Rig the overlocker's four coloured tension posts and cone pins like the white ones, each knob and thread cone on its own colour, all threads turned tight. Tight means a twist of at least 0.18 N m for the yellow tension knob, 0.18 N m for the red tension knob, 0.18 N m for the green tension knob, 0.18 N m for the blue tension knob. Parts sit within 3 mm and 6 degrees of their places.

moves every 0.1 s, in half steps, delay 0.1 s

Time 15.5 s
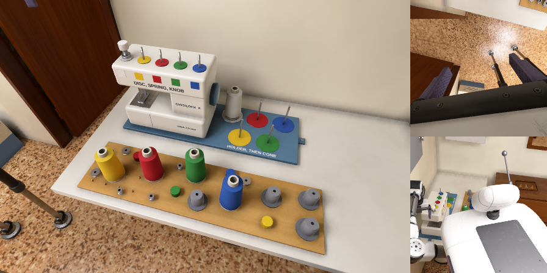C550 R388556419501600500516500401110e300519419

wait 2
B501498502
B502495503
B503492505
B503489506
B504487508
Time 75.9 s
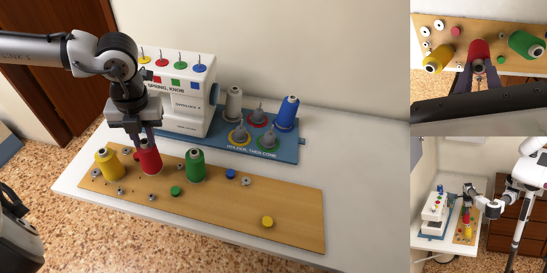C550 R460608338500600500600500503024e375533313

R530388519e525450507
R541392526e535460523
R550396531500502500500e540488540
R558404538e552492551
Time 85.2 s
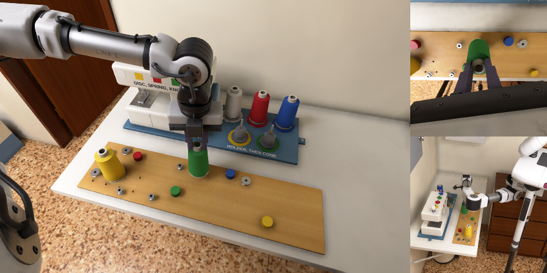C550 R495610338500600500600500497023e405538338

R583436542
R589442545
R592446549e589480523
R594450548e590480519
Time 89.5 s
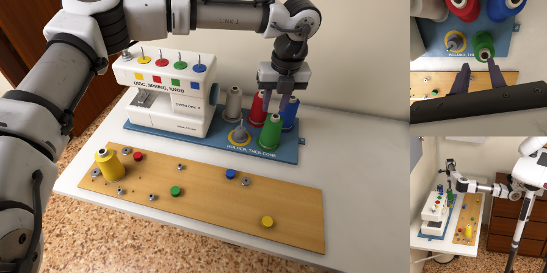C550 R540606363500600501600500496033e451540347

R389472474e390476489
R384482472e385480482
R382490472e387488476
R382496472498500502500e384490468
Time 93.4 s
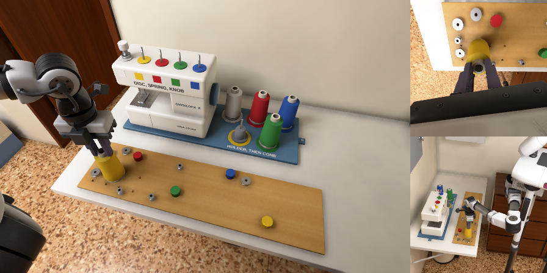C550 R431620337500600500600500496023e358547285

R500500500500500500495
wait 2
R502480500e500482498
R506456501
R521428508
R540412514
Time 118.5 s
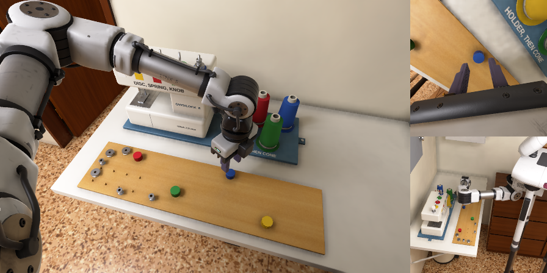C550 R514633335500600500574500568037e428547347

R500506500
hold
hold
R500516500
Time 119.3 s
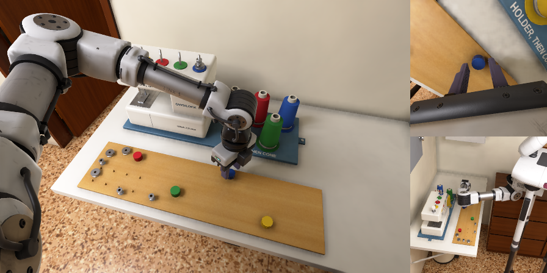C550 R514641335500600500574500567037e429552347

R500514500
hold
hold
R500500500500500500493
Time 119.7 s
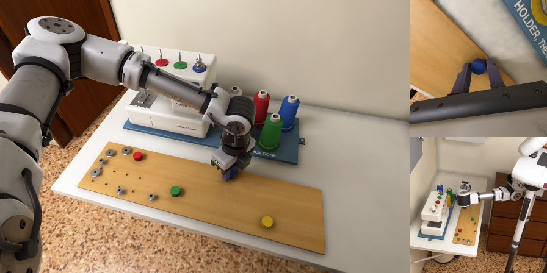C550 R514644335500600500574500567030e430553347

hold
R500500500500500500493
hold
R500500500500500500493
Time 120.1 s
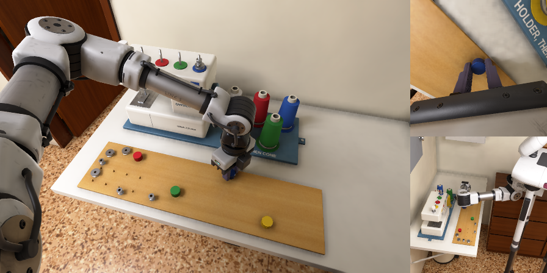C550 R514644335500600500574500567024e430553347

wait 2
R500480500
R500456500
R498426504500494500500
R495408509500488500500e481446494
R492396517498482500500e475438491
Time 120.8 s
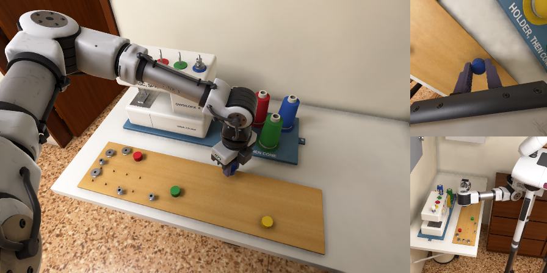C550 R514634335500600501572500569024e427547347

R489394525500478500500e470438487
R484396536500474500500e470448485
R481400544500474500500e470448483
R479404550498474500500
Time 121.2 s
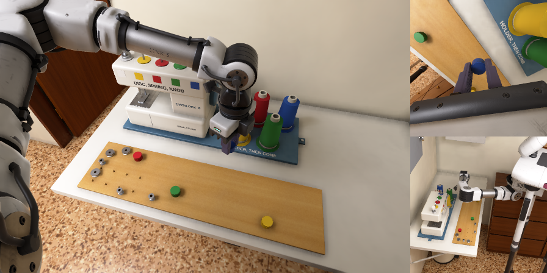C550 R512615340500600501562499578024e423538345

R476410557500474500500
R472414563500474500500
R471418567500474502500
R469424572500474502500e484464484
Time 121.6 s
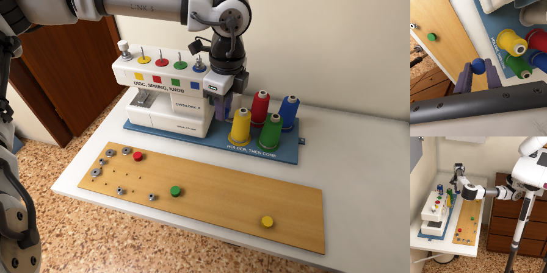C550 R507596351501600500547500588024e417529341

R468428576500474500500e488466485
R466432580500474500500e491472487
R465436584500474500500e495478490
R464446582502474500500e501482494
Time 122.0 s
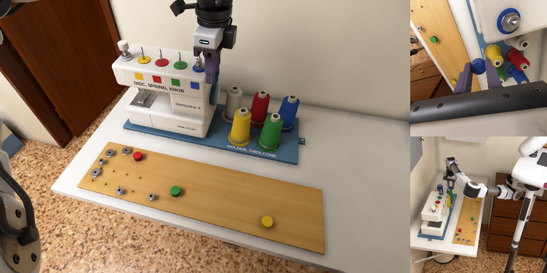C550 R499580369500600499528501596024e414522338

R466456578502476500500e504486496
R474476559500480500500
R484492540500484500500
R494508521
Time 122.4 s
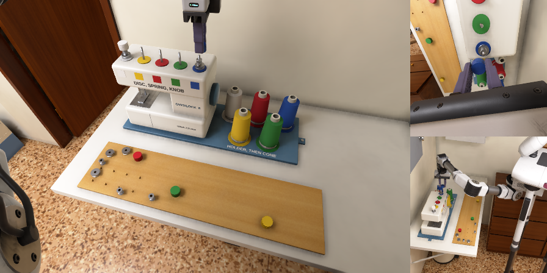C550 R493572382500600500514500599024e415521337

R497512508
R500510500
hold
hold
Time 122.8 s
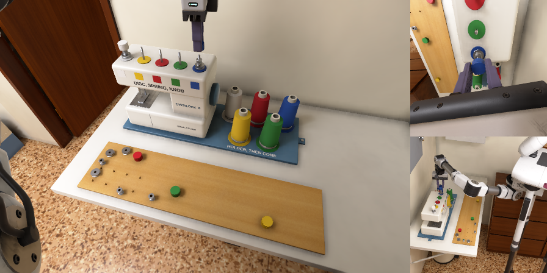C550 R492574384500600500510500600024e415522338

hold
R500512500
R498522500
R498526500
R500520500
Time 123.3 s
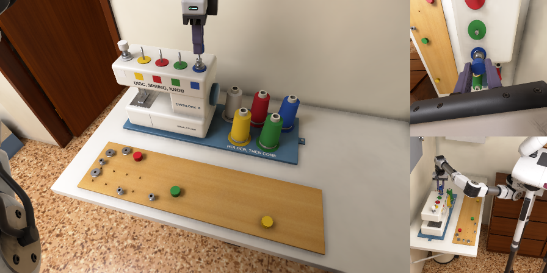C550 R492576384500600500510500599024e415523338

R502516498
R500514500
R500508500
hold
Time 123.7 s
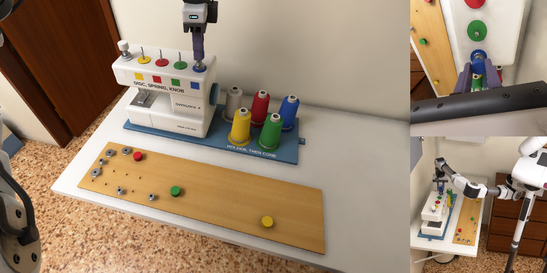C550 R492580384500600500510500599024e414524339

hold
R500504502500546500500e500506502
R500504502500594500500
R500504502500622500500e497524506
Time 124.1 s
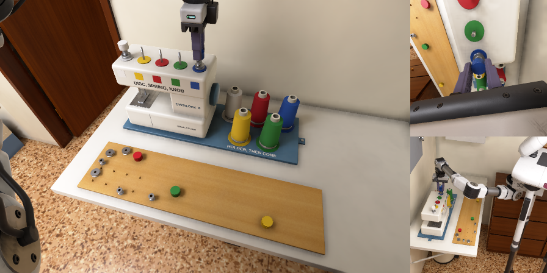C550 R492580384500600500529500596024e414525339

R500504502500626500500
R500504502500626500500e499522506
R500504502500626500500
R500504502500624500500e503518506
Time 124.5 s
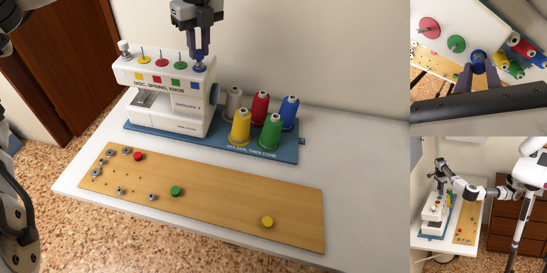C550 R492580384500600500591500541024e414529340

R500504502500624500500
R500504502500626500500e500518504
R500504502500626500500
R502504502500626500500e500516504
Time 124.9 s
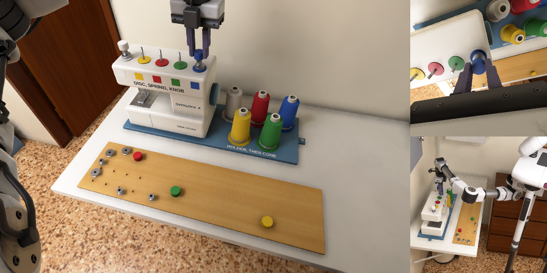C550 R493580384500600500591500458024e414533341

R502504502500624500500
R502504502500624500500e502514504
R500504500500626500500
R500504500500626500500e500512502
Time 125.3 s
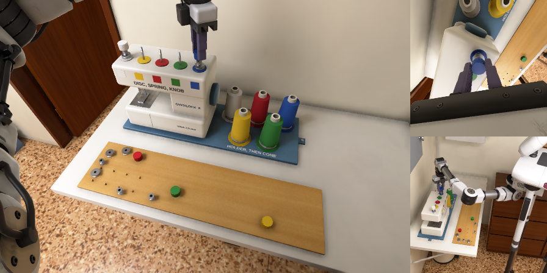C550 R493580384500600500528500404024e414537342

R500504500500626500500
R500504500500626500500e500512502
R500504500500626500500e496502498
R500504500500624500500e498482496
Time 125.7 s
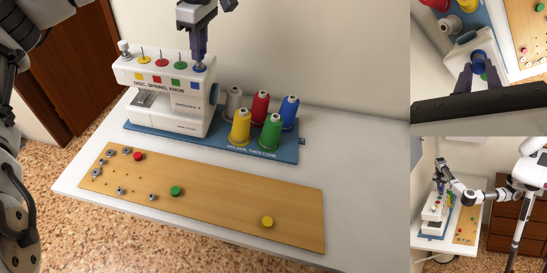C550 R493580384500600500445500417024e415539343

R500504500500624500500e496490496
R500504500500626500500e498504500
R500504500500626500500e496512500
R498504500500626500500
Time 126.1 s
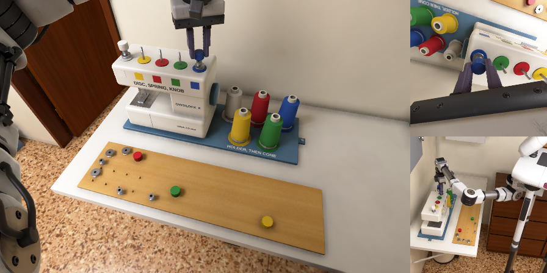C550 R493580384500600500401500487024e414538342

R498504500500618500510e500512502
R498504500500578500500
R500504500500536500500
hold
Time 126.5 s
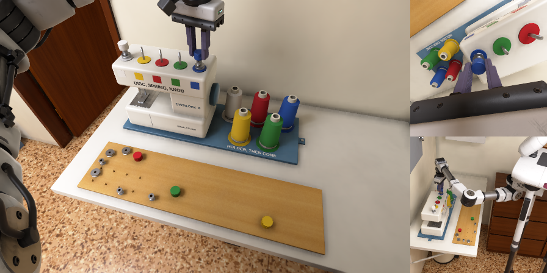C550 R493580384500600500414500551024e414540342

hold
hold
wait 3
R500500502500452500500
R500500502500404500500e502492500
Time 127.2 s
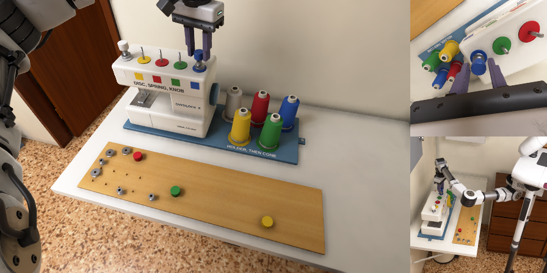C550 R492580384500600500415500552034e414540343

R500500502500378500500e500486498
R500500500500376500500
R500500500500376500500e498486496
R500500500500376500500
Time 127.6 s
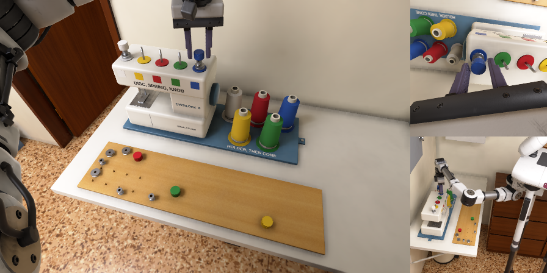C550 R493580384500600500402500482034e414538342

R500498500500376500500e500480496
R500500500500376500500
R500500500500376500500e497478494
R500500500500376500500
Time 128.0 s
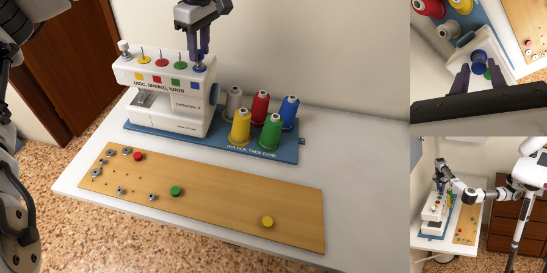C550 R493580384500600500450500414034e414535342

R500500500500376500500e497482494
R500500500500376500500
R500500500500376500500e499478494
R500500500500376500500
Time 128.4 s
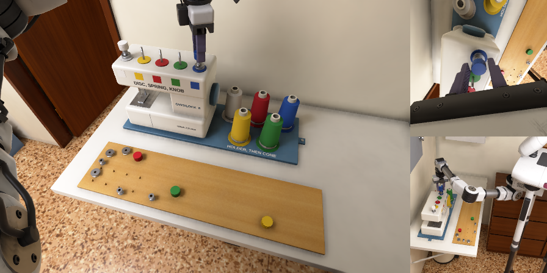C550 R493580384500600500533500405034e414532341

R500498500500376500500e499474492
R500500500500376500500
R500500500500376500500e501474492
R500500500500378500500
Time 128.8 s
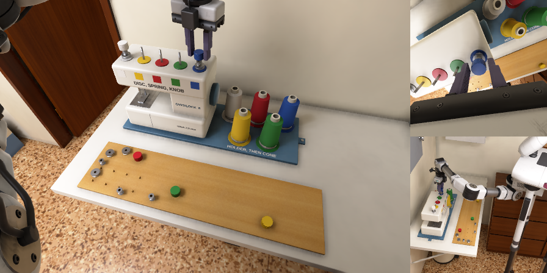C550 R493580384500600500593500463034e414527340

R500498500500378500500e501472490
R500500500500376500500e500490496
R500500500500376500500e500500500
R500500500500376500500
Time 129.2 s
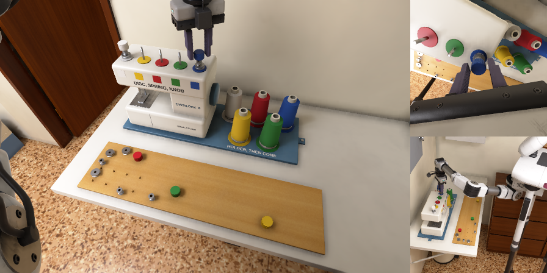C550 R492580384500600500589500546034e415523338

R500498500502376500500e498502500
R500500500502384500493
R500502500500422500500
R500500500500466500500
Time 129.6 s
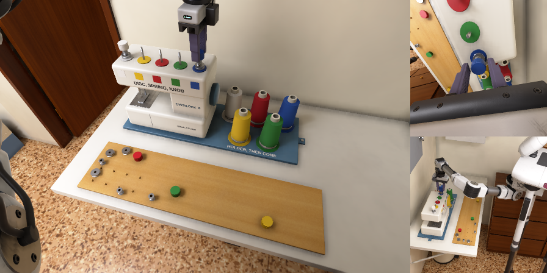C550 R492580384500600500525500597034e414523338

R502498500500492500500
hold
R500500500500500500493
hold
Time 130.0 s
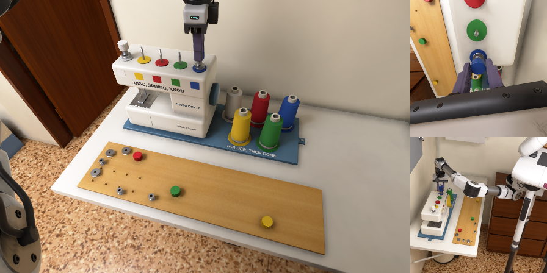C550 R493580384500600500509500600025e415523338

hold
hold
R500502500500500500493
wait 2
R500502500500548500500
R500502500500596500500
R500502500500622500500e497528508
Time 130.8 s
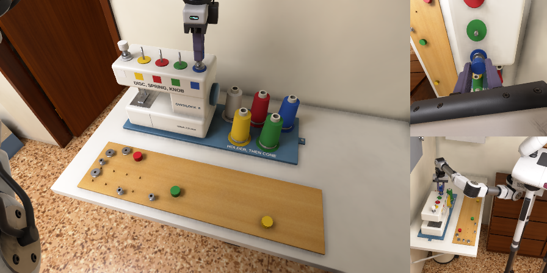C550 R493580384500600500519500598025e415524339

R500502502500624500500
R500502502500624500500e499522506
R500502502500624500500
R500502502500624500500e498518504
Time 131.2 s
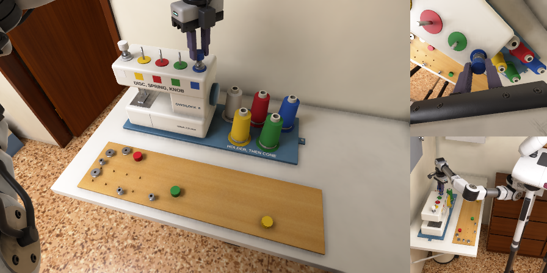C550 R493580384500600500591500541025e414530340

R500500502500624500500
R500500502500624500500e500516504
R500500502500624500500
R500500502500624500500e502514504
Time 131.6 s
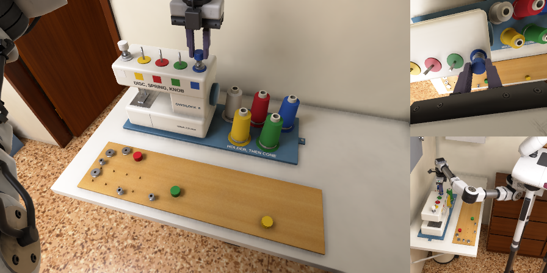C550 R492580384500600500590500457025e414534341

R500500502500624500500
R500500502500624500500e502512504
R500500502500624500500
R500500502500624500500e500512502
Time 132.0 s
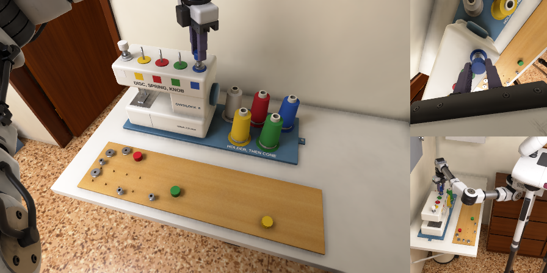C550 R492580384500600500537500407025e414537342

R500500502500624500500
R500500502500624500500e502508502
R502500500500624500500e500500500
R502500500500624500500e500478496
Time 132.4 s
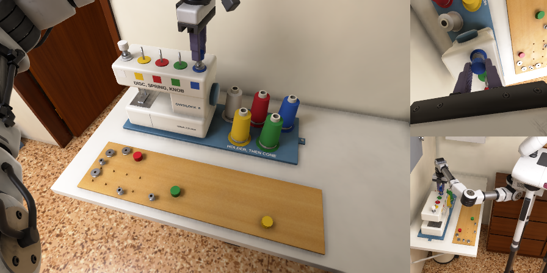C550 R492580384500600500454500411025e414539342

R500500500500624500500
R500500500500624500500e500500500
R500500500500624500500
R500500500500624500500e498508500
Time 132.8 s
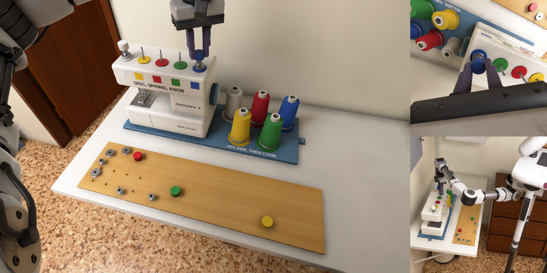C550 R493580384500600500403500477025e414538342

R500500500500616500510
R500500500500578500500
R500500500500536500500
hold
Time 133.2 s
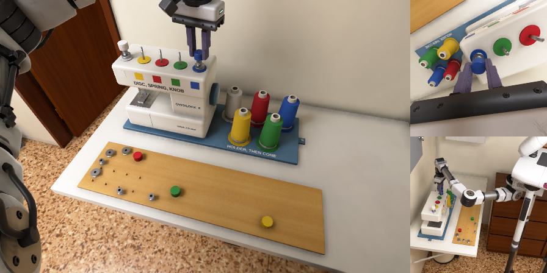C550 R493580384500600500414500551027e414540343

hold
hold
hold
R500500500500452500500e496490496
R500500500500404500500
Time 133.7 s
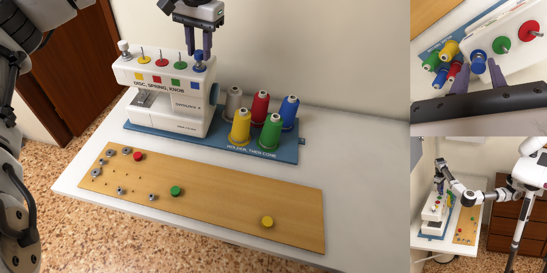C550 R493580384500600500414500551035e414540343

R500500500500378500500e498484496
R500500500500376500500
R500500500500376500500e498484496
R500500500500376500500
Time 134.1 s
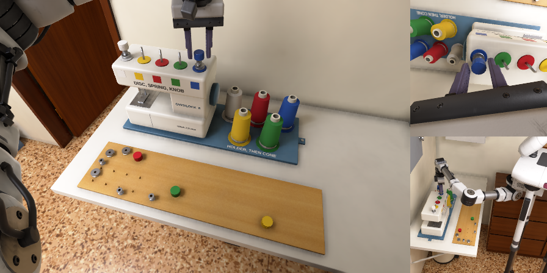C550 R493580384500600500404500471035e414537342

R500500500500376500500e498484496
R500500500500376500500
R500500500500376500500e500482496
R500500500500376500500
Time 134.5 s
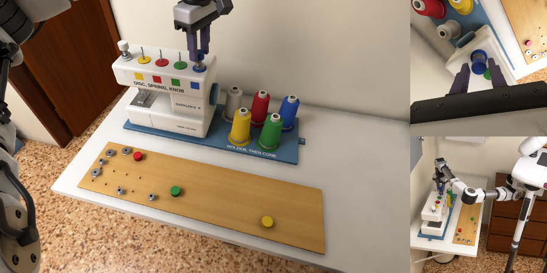C550 R493580384500600500450500414035e414535342

R500500500500376500500e497482494
R500500500500376500500e499478494
R498500500500376500500
R500500500500376500500e499478494
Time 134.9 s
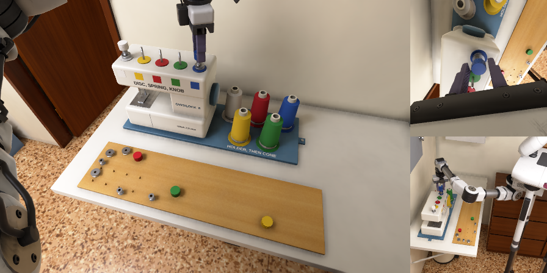C550 R493580384500600500543500409035e414530340

R500500500500376500500
R500500500500376500500e503474494
R500500500500376500500
R500500500500376500500e501476492
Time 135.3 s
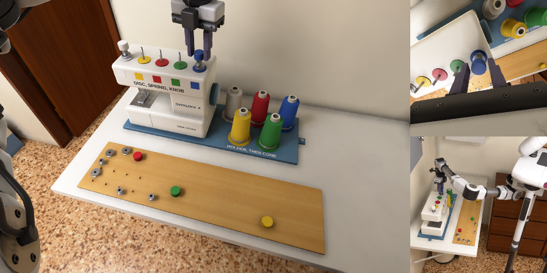C550 R493580384500600500593500463035e414527340

R502500500500378500500
R500500500500378500500e500494498
R500500500500376500500
R500500500500376500500
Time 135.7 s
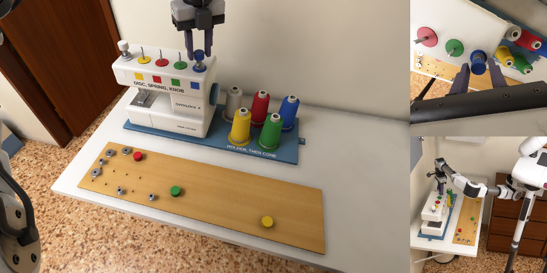C550 R493580384500600500584500555035e415524339

R500500500502376500500e498500498
R500498500502384500493
R500500500500422500500
R500498500500466500500
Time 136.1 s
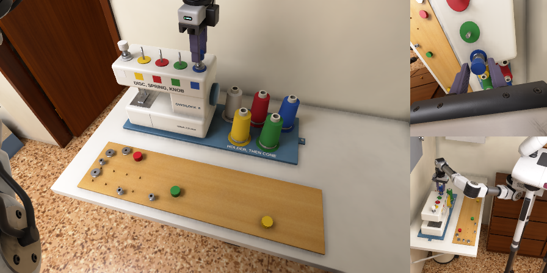C550 R492580384500600500517500599035e415523338

R500500500500492500500
hold
R500502500500500500493
hold
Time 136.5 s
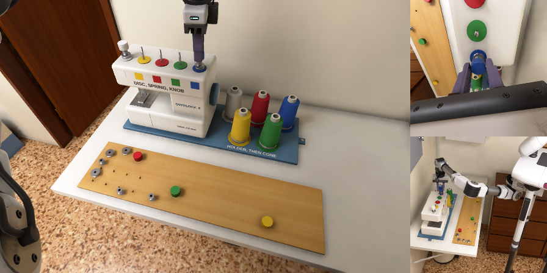C550 R492580384500600500509500600028e415523338

R500502500500500500493
hold
R500502500500500500493
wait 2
R500502500500548500500
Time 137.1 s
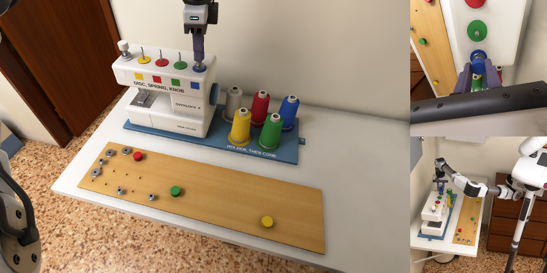C550 R492580384500600500509500600024e415523338

R500502500500596500500
R500502500500622500500e495530509
R500502500500624500500
R500502500500626500500e499522506
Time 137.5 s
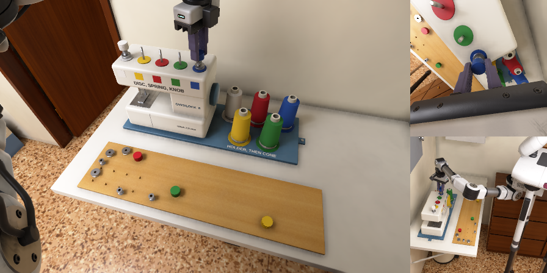C550 R492580384500600500566500575024e414527339

R500502500500624500500
R500502500500624500500e501518506
R500502500498624500500
R500500500500624500500e500516504
